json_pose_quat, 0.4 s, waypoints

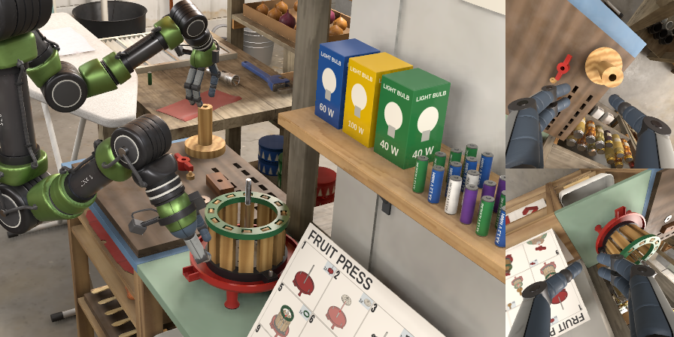R 330 -478 1032, 48 22 -85, 13 94 31, 22, tips 0 -20 145, 12 19 147, -12 19 146. L 635 231 1003, -1 0 -100, 84 55 0, 56, tips 0 37 145, 12 -36 146, -12 -36 147. Base. Camera -115 -1528 1773, 41 79 -46, 90 -44 3
{"right": {"position": [0.330, -0.478, 1.032], "rotation": [0.234, 0.100, 0.957, 0.139], "gripper": 0.022, "thumb": [0.000, -0.020, 0.145], "index": [0.012, 0.019, 0.147], "middle": [-0.012, 0.019, 0.146]}, "left": {"position": [0.635, 0.231, 1.003], "rotation": [0.002, -0.474, -0.880, 0.001], "gripper": 0.056, "thumb": [0.000, 0.037, 0.145], "index": [0.012, -0.036, 0.146], "middle": [-0.012, -0.036, 0.147]}, "base": [0.000, 0.000, 0.000]}

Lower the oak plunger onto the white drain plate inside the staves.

{"right": {"index": [0.012, 0.018, 0.147], "middle": [-0.012, 0.018, 0.146]}, "left": {"position": [0.657, 0.274, 0.984], "rotation": [-0.001, -0.452, -0.892, -0.001], "middle": [-0.012, -0.036, 0.146]}}
